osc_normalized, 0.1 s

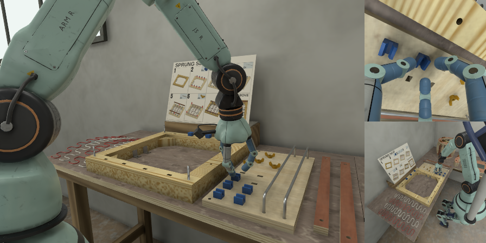R 376 -235 37, 19 0 -98, 98 -1 19, 31, tips 0 -23 147, 20 12 147, -20 12 147. Base. Camera -200 -458 283, 81 56 -18, 56 -83 -4

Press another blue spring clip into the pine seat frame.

[0.002, -0.004, -0.030, 0.000, 0.000, 0.000, 0.56, 0.000, 0.000, 0.000, 0.000, 0.000, 0.000, 0.000, 0.000, 0.000, 0.000, 0.000, 0.000]
